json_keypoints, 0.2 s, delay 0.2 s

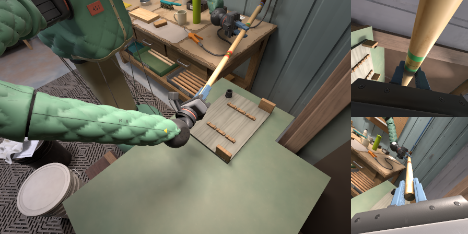R 731 -141 302, 0 100 -2, 68 2 73, 20. L 734 310 294, 87 -50 0, 0 0 100, 25. Camera 909 -563 752, -37 48 -80, 85 51 -9
{"right": {"points": [731.9, -260.5, 303.7, 717.7, -140.8, 286.9, 745.2, -140.2, 316.3]}, "left": {"points": [629.6, 369.2, 293.4, 733.8, 309.6, 316.1, 733.8, 309.6, 271.0]}}

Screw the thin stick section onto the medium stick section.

{"right": {"points": [731.6, -259.8, 303.1, 713.0, -140.0, 282.8, 749.3, -139.6, 321.8]}, "left": {"points": [629.5, 369.1, 294.5, 733.7, 309.5, 304.4, 733.7, 309.6, 284.2]}}
